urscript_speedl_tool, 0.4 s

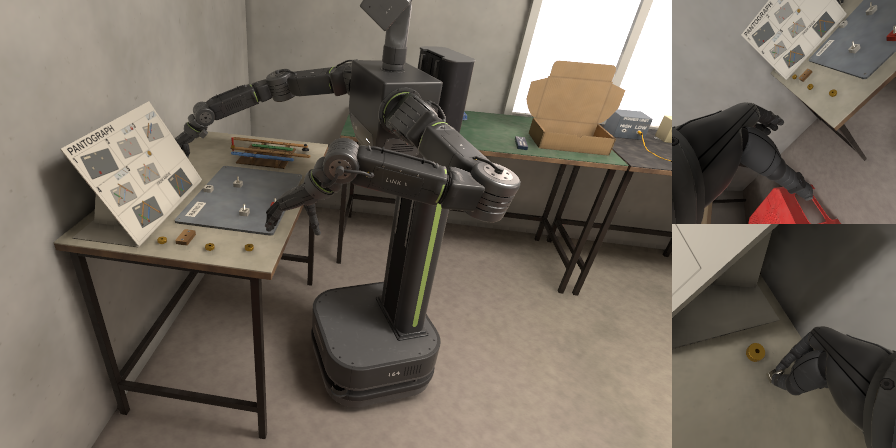R -526 677 1480, 0 100 0, -96 0 -28, 0, tips 12 31 104, 14 46 105, 5 36 62, -8 34 55, -18 33 50. L -59 506 806, 0 100 0, 97 0 -24, 81, tips 13 10 103, 18 -89 104, 3 -90 105, -11 -90 102, -24 -88 86. Base. Camera 699, 3 52 85, 100 -6 0

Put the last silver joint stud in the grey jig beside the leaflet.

speedl(in_tool([0.000, -0.001, -0.025, 0.00, 0.00, -0.02]), a=5) # right
rq_move(255) # right
set_thumb([0.002, 0.002, 0.000]) # right
set_index([0.000, 0.000, 0.000]) # right
set_middle([0.000, -0.001, -0.004]) # right
set_ring([0.000, 0.001, -0.004]) # right
set_little([0.000, 0.000, -0.003]) # right
speedl(in_tool([0.000, 0.000, 0.000, 0.00, 0.00, 0.00]), a=5) # left
rq_move(0) # left
set_thumb([0.000, 0.000, 0.000]) # left
set_index([0.000, 0.000, 0.000]) # left
set_middle([0.000, 0.000, 0.000]) # left
set_ring([0.000, 0.000, 0.000]) # left
set_little([0.000, 0.000, 0.000]) # left
set_base([0.000, 0.000, 0.000])
